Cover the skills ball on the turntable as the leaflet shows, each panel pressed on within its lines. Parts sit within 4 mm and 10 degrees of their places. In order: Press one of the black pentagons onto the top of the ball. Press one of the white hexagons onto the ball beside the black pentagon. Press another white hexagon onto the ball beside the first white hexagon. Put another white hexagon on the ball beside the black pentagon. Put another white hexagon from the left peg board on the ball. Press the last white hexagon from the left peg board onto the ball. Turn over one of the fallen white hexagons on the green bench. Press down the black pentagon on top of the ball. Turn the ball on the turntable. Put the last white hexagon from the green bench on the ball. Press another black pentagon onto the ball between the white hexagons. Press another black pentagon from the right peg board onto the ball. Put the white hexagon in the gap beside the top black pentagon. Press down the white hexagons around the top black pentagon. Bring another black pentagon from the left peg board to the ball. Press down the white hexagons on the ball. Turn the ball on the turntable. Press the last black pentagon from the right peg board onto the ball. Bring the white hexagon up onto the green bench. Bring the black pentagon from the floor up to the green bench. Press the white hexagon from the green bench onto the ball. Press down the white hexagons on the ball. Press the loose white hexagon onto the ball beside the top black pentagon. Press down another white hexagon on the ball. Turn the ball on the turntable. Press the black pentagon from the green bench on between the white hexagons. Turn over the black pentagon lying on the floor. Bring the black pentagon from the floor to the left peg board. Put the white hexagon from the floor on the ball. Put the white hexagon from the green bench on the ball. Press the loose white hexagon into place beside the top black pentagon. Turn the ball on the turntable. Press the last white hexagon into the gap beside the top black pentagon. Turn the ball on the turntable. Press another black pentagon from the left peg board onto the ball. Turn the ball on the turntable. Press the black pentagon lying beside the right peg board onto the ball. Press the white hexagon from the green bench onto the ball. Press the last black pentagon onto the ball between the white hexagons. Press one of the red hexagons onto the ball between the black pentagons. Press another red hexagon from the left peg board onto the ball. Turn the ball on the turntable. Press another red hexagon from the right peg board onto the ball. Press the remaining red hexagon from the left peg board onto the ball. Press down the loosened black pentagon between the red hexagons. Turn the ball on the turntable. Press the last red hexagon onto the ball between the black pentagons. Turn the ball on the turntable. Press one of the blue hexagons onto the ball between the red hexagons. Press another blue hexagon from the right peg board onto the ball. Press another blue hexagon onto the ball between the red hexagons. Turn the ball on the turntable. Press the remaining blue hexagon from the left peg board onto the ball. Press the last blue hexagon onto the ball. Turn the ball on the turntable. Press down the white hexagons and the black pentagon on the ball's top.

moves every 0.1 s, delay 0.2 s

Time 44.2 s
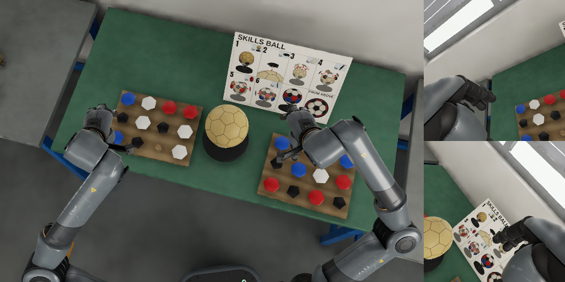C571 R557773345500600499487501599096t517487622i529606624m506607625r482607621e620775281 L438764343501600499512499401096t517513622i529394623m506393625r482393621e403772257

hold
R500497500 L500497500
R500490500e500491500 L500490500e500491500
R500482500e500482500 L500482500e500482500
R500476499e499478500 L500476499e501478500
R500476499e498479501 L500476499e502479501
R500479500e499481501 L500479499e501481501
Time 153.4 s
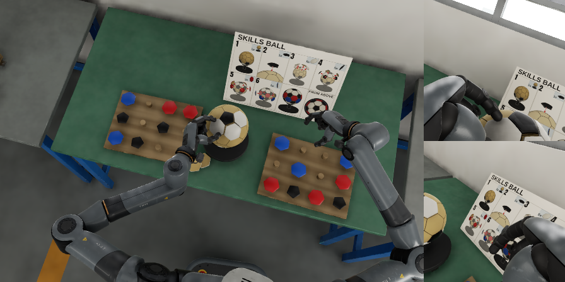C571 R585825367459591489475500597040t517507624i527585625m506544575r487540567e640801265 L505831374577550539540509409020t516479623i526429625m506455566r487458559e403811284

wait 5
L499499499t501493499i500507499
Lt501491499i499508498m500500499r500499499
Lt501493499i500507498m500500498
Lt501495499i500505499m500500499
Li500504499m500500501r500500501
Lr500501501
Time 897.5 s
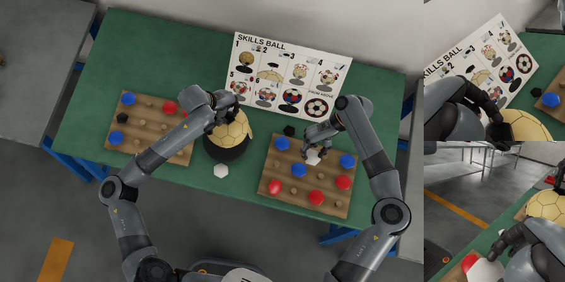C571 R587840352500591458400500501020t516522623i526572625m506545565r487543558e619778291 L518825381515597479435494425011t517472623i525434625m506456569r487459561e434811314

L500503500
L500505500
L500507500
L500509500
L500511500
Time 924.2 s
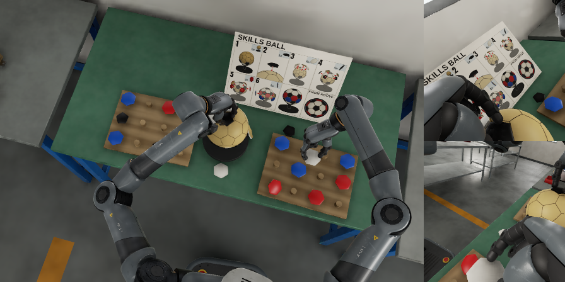C571 R587840352500591458400500501020t516522623i526572625m506545565r487543558e619778291 L516825380520597485435502424011t517473623i525434624m506456569r487459562e430814311

L503496501498501503500
L503498502498501503500
L502501503498501502500
L501503502
L500505500499500501500
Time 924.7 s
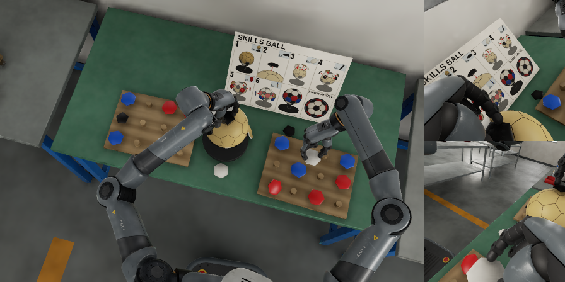C571 R587840352500591458400500501020t516522623i526572625m506545565r487543558e619778291 L518823380516597481434496425011t517473623i525434624m506456569r487459562e433811313

L500505499
L500504500
L500503500
L500502500
hold
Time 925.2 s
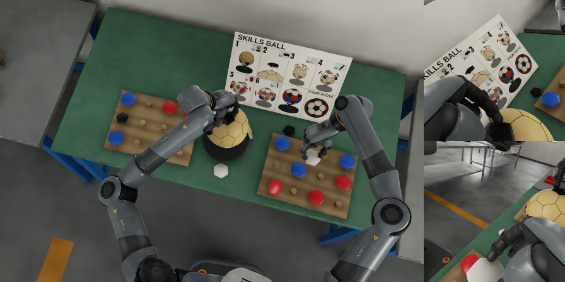C571 R587840352500591458400500501020t516522623i526572625m506545565r487543558e619778291 L518825381515597480434495425011t517473623i525434624m506456569r487459562e434811314

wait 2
Lt501499500i500502500
Lt500499500i500501500
Lm500500501r500500501
Lt500500499
Li500499500m500500502
Li500499500r500501501
Lt500501500m500500502r500501502
Lt500501501i500498501m500500503r500501503
L500502500t500502501m500500503r500500503
L500503500
L500504500i500497500
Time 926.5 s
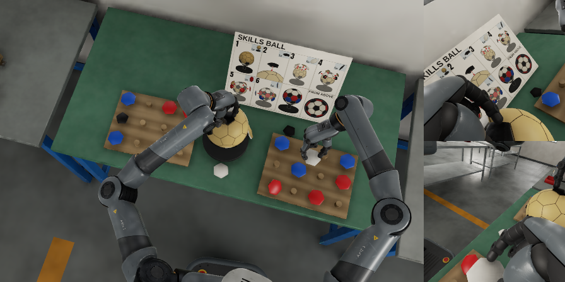C571 R587840352500591458400500501020t516522623i526572625m506545565r487543558e619778291 L518825381515597480434495425012t517474623i525434624m506456572r487460564e434812314

L500506500t500502500m500500501r500500501
L500507500i500496500
L500508500i500496501
R500500501
Lt500500501i500497501m500500499r500500499
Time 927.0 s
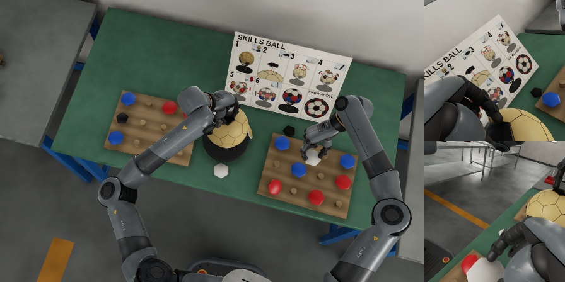C571 R587840352500591458400500501020t516522623i526572625m506545565r487543558e619778291 L518826381515597480434495425013t517474623i525434624m506456575r487460567e434812313

hold
Li500498501
L500507500m500500499r500500499
L500505500
L500504500i500499501
L501502500t500501500
L500501500
L500500500i500499500
L500499500
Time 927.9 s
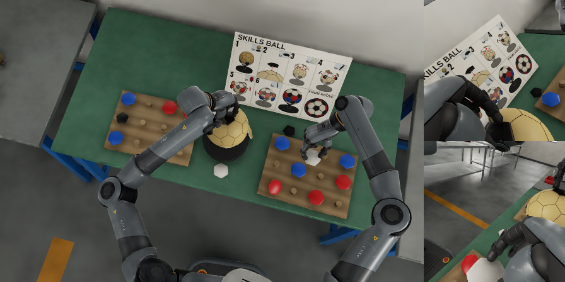C571 R587840352500591458400500501020t516522623i526572625m506545565r487543558e619778291 L518825380515597480434495425012t517474624i525434625m506456573r487460565e434812314

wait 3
Lt500501500i500499500
Lt500502500i500498500m500500501r500500501
Lt500503500i500497500
hold
Lm500500501r500500501
hold
hold
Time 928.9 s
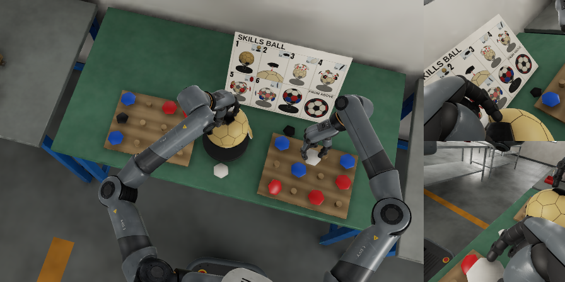C571 R587840352500591458400500501020t516522623i526572625m506545565r487543558e619778291 L518825381515597480434495425017t517477624i526430625m506456575r487460567e434812314

L500499500
L500497500
L500495500
L500494500
L499492500
L497488500500499499500
L491483500500498499500
